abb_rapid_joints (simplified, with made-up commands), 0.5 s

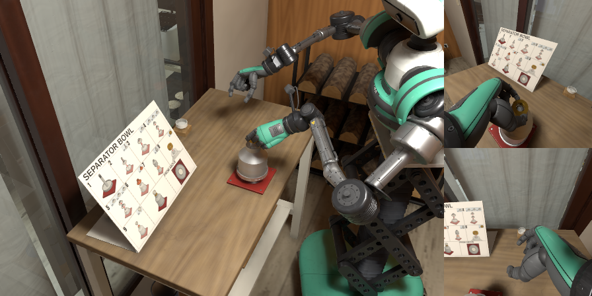R joints 49 70 -58 124 31 -56 113, 518 -202 1034, 37 52 -77, 82 -58 0, 34, tips 16 13 124, 16 80 126, 6 43 74, -10 40 66, -21 39 59. L joints 46 31 -73 121 0 -83 128, 459 -25 988, 39 -56 -73, -82 -57 0, 21, tips 15 -21 124, 15 -71 125, 6 -45 62, -10 -42 56, -22 -41 51. Torso joints 337. Base. Camera 493 1097 1846, 5 -78 -63, -100 -6 -2
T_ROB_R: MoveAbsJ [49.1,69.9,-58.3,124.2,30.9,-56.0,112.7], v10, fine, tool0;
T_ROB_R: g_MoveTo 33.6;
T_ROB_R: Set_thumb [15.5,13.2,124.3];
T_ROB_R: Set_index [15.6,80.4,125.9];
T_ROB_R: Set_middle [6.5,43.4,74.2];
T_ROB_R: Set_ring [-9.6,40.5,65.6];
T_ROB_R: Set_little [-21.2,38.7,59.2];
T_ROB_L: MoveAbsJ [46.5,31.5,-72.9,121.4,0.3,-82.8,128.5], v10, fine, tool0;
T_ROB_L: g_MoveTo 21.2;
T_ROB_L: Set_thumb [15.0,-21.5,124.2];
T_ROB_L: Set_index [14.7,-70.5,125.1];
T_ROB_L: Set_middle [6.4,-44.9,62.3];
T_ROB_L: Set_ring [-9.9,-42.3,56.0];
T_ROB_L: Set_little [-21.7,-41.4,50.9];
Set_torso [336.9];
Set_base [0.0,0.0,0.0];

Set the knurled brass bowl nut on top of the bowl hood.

T_ROB_R: g_MoveTo 33.8;
T_ROB_R: Set_thumb [15.4,13.2,124.3];
T_ROB_R: Set_index [15.5,80.2,125.9];
T_ROB_R: Set_middle [6.5,43.4,74.3];
T_ROB_R: Set_ring [-9.6,40.0,65.8];
T_ROB_R: Set_little [-21.0,38.7,59.3];
T_ROB_L: MoveAbsJ [45.7,32.4,-73.0,120.6,-0.1,-80.1,128.8], v20, fine, tool0;
T_ROB_L: g_MoveTo 6.4;
T_ROB_L: Set_thumb [16.0,-33.3,122.1];
T_ROB_L: Set_index [16.2,-59.6,122.7];
T_ROB_L: Set_middle [6.5,-45.0,62.3];
T_ROB_L: Set_ring [-10.0,-42.6,55.9];
T_ROB_L: Set_little [-21.4,-41.4,50.8];
Set_base [0.0,0.1,0.0];
